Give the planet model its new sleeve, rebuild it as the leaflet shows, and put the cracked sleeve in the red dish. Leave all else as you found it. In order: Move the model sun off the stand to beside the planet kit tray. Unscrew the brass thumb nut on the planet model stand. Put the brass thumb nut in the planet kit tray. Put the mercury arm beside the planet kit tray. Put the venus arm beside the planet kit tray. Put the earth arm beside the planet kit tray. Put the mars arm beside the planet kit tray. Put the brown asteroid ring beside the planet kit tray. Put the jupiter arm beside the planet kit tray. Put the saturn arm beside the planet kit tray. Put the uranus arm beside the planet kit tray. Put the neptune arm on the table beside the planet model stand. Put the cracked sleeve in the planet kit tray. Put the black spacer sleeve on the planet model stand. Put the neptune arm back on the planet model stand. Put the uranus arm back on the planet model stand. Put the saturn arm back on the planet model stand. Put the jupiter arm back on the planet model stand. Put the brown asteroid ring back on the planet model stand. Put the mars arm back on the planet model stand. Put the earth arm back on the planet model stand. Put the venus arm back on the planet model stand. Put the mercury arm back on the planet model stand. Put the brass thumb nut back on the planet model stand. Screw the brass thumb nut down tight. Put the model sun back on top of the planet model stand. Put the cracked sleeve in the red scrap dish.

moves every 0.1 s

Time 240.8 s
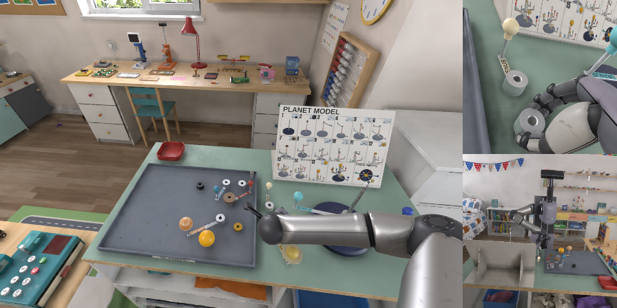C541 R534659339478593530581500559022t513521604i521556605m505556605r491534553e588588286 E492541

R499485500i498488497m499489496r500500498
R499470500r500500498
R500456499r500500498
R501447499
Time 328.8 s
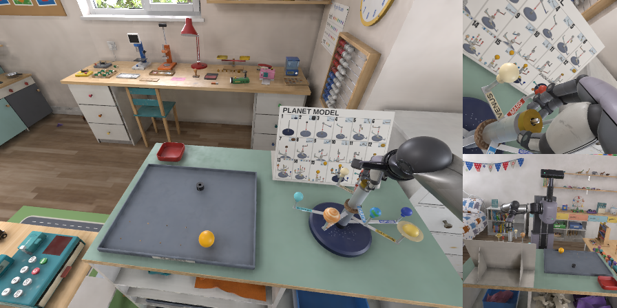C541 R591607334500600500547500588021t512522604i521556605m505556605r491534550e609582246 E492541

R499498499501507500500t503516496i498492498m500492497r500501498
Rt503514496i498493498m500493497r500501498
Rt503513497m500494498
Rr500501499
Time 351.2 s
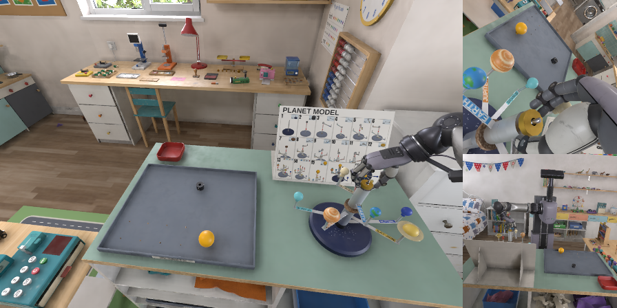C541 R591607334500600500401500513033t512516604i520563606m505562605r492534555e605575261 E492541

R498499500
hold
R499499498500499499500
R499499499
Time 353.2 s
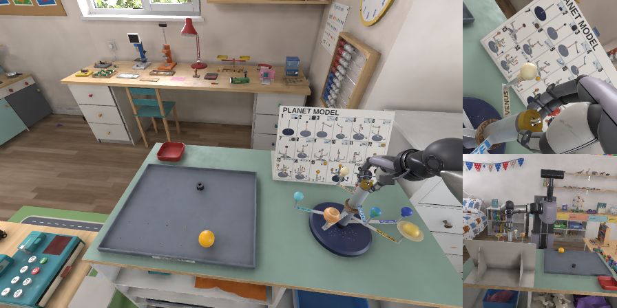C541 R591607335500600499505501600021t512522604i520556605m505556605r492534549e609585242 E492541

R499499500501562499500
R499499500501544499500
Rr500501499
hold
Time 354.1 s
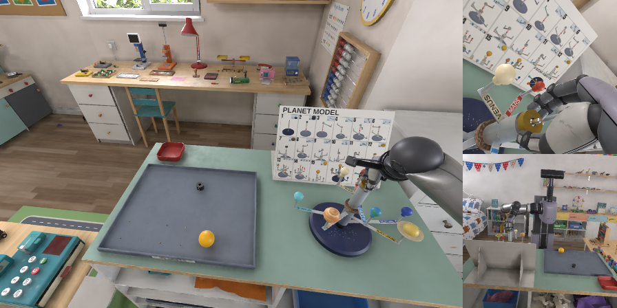C541 R591607335500600500551500586022t512521604i520556605m505556605r492536547e609582247 E492541

R499499499499476500500t500498500i500502500m500502500r500499501
R499499499499454500500t500497500i500503500m500503500
R499499499500439500500t500496500i500504500m500504500e503505484
R499499500501435501500t500496500i500505500m500504500r500500503
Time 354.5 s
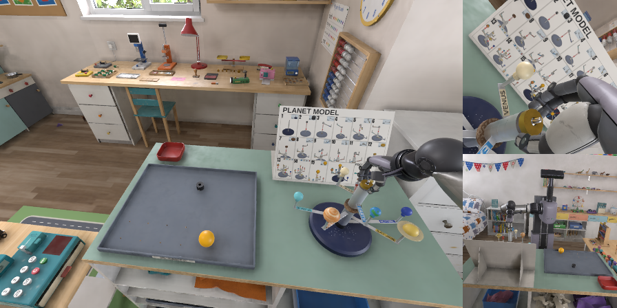C541 R590607334500600499498501600030t512518604i520560605m505560605r492534548e609584243 E492541

R499499500501434500500r500499505
R499499501501433500500i500502500
R499499501501433500500r500500504
R499499501501433501500t501500500i500499500r500500503
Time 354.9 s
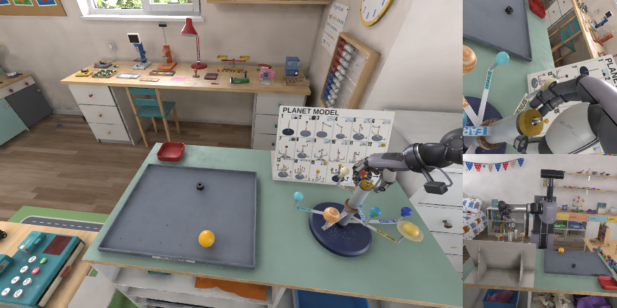C541 R591607334501600499425501566034t512516604i520563605m505563606r492534554e609581248 E492541

R499498500501433501500
R498498500501437501500
R498499500500456500500
R498499500500478500500
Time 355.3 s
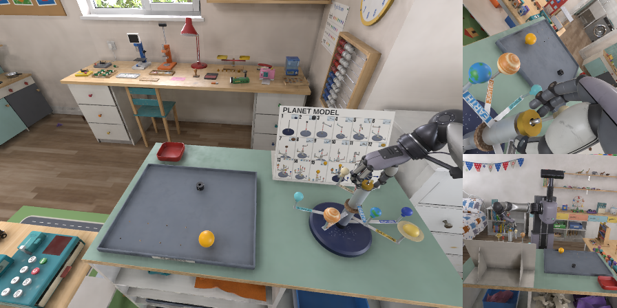C541 R591607334500600500400500504034t513516604i520562605m505563606r492534555e603574264 E492541

hold
hold
hold
R499499499500501499500t500504500i500495500m500495500
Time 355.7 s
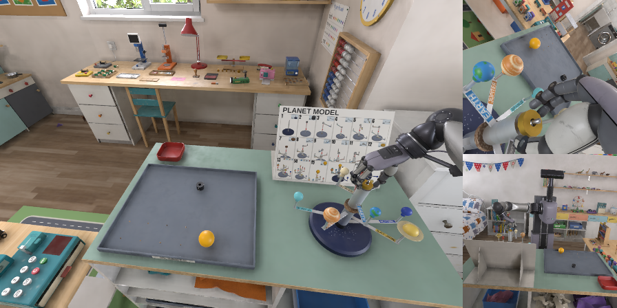C541 R590607335500600500400500502034t513516604i520562605m505563606r492534555e602574266 E492541

R499499499500502499500i500494500
R499499499500503500500t500504500m500494500
R499499500500503500500t500504501i500494500m500494500
R499500500500503500500i500494500m500494500
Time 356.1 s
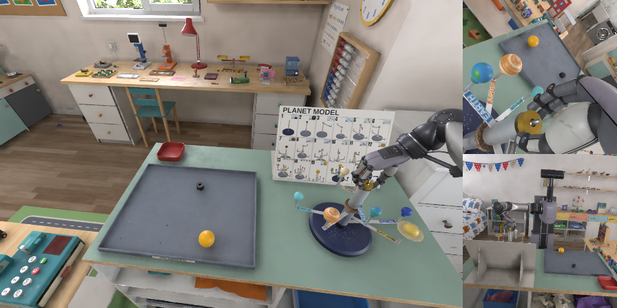C541 R590607335500600500400500505024t513520605i521556606m505557606r492534555e603574265 E492541

R499500500500506500500t500503499i499497499m500498499
R500500499500524500500t501511497i499495498m500495497r500500498
R500500499500545499500t502519494i498492497m500493496
R500500499500560500500t502520494i498491497m500491496r500500497
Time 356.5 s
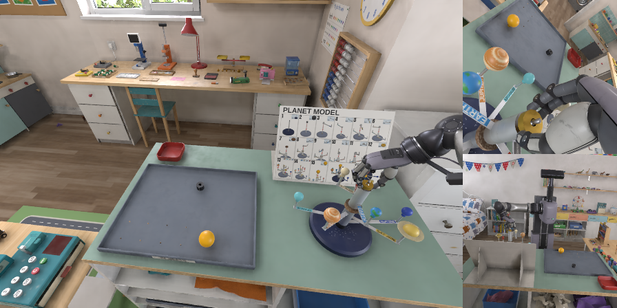C541 R591607334501600499408501539022t513522604i520556605m505556605r492534554e606576258 E492541

R499499499501565500500t502519494i498489497m499489496
R499499499501566500500i498488497r500500498
R499499500501566500500r500500498
R499499500501566500500r500500498
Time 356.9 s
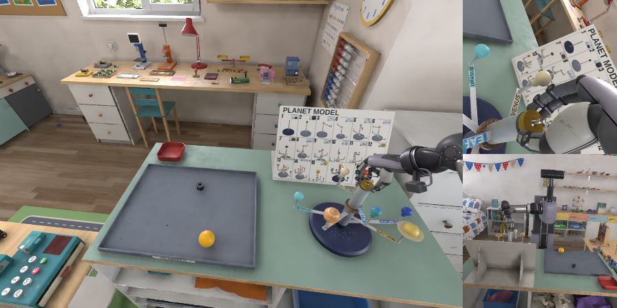C541 R591607335501600499466501594021t512522604i520555606m504556605r492534551e609584245 E492541

R499499499501566500500
R499499499501566500500r500500498
R499499499501562500500
R500499499501543499500
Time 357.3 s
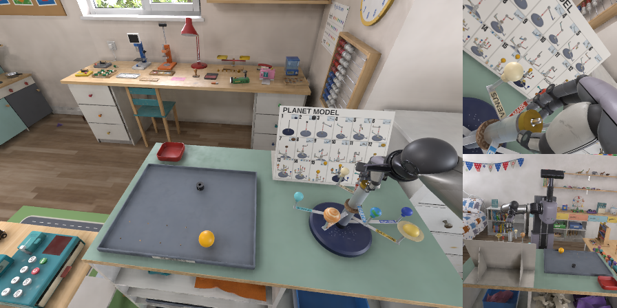C541 R590607334499600500542501591021t512522604i520555606m504556605r492534549e609583245 E492541

R499499499501522499500r500501498
hold
hold
hold
R499499499500499500500t502514496i498491497m500492497r500501500
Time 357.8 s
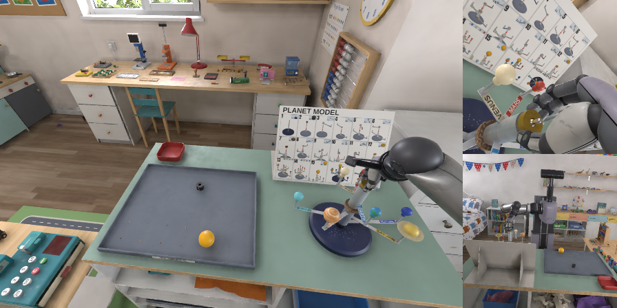C541 R590607335500600500552500586021t513522604i520555606m504556605r492535547e609582247 E492541

R499499499500494500500t501505499i499497499m500497499
R499499499499475500500t500499500i500501500m500501500r500499500
R499499499499454500500t500498500i500502500m500502500r500499500
R499499499500440500500t499497500i500503500m500503500
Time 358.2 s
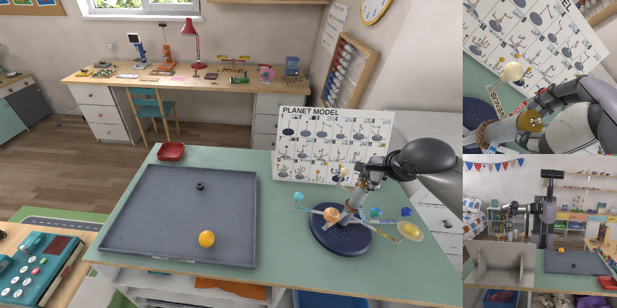C541 R590607334500600499527501596024t513520604i520557606m504558605r492534547e609584244 E492541

R499499499501435500500t499496500i500504500m500504500
R499499500501434500500t499496500i500506499m501505499r500500504
R499499501501433500500i500504499r500500506
R499499501501433500500t500499500i500502500m501501500r500500506
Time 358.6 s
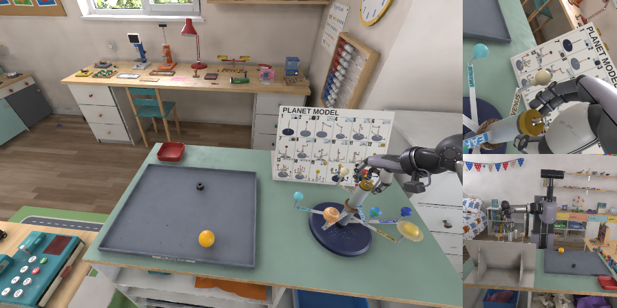C541 R591607334500600499449501586034t512517604i520563605m505563605r492534550e609583246 E492541

R499499500501433501500r500500504
R499498500501433501500i500499500r500500503
R498498500501437500500e482479551
R498498501501456500500
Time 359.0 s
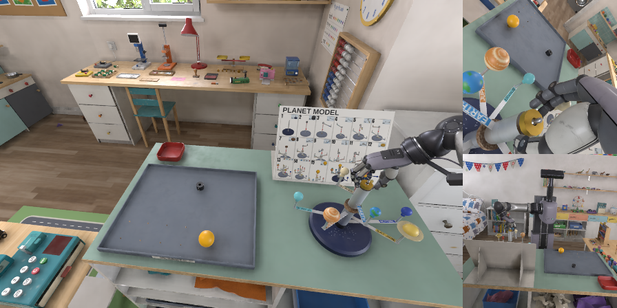C541 R591607334500600500402500521033t512516604i520562605m505562605r492534555e605575261 E492541

R498499500500478500500
R499499499
hold
hold
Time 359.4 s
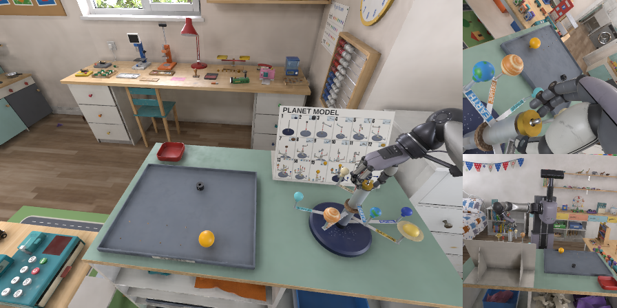C541 R590607335500600500400500502033t512516604i520562605m505562605r492534555e602574265 E492541

R499500500500501500500t500503500i500496500m500496500
R499500500500502500500t500504500m500495500
R499499499500503500500t500504500i500496500m500495500
R499499499t500504500i500496500m500495500
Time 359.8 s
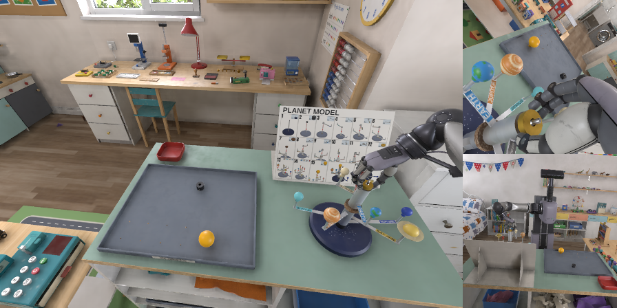C541 R590607334500600500400500504027t512519604i520559605m505558605r492534555e603574265 E492541

R499499499500503500500t500499500i500496500m500495500
R499499500500506500500i500496500m500499500
R499499499500525499500t501503500i499499500m500498499
R500500499500545499500t501512498i499497499m500495498r500500499
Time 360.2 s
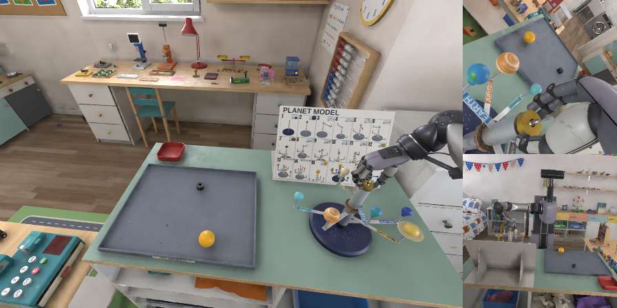C541 R591607334500600500401500515025t512518604i520556605m505556606r492534555e604575262 E492541

R500500498500560500500t502519495i498493497m499491496r500500497
R500499499501565500500t502519494i499491497m499489496
R499499499501566500500i499489497m499488495
R499499500501566500500r500500498
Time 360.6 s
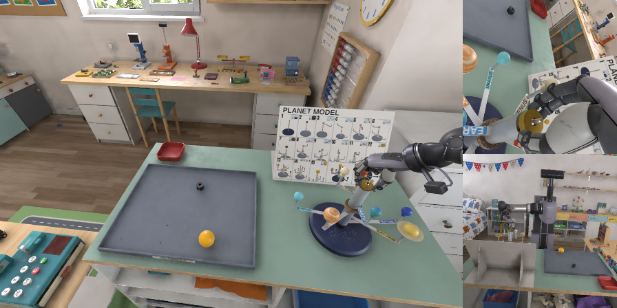C541 R591607334501600499439502579021t512522604i520556605m505556605r492534553e609582247 E492541

R499499500501565500500t502517495r500500498
R499499499501566500500r500500498
R499498499501566500500
R499498499502562500500r500500498
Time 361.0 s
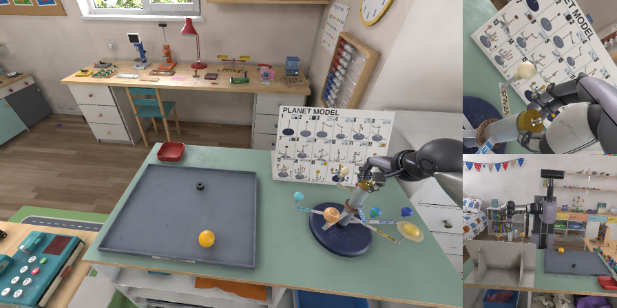C541 R591607334500600498516502599021t512522604i521555605m504556605r492534550e609584243 E492541

R499498499502543499500
R499498499501522499500
Rt503515496i498492498m500490497r500501498
Rt502512497i498493498m501492497
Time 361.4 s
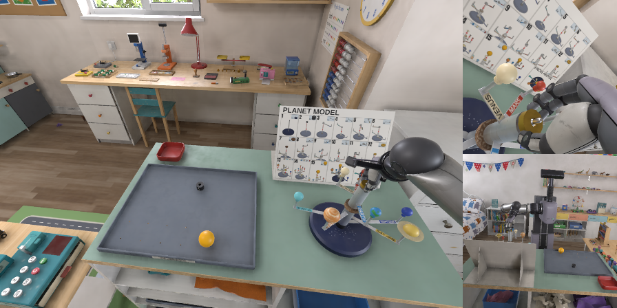C541 R591607334500600500552500586021t512522604i521555605m504556605r492534549e609582247 E492541

hold
Rt501509498i499494499m500494498
R499499499500499500500t500503499i500498499m499498499
R499499499500495500500t500499500i500501500m499501500r500500501
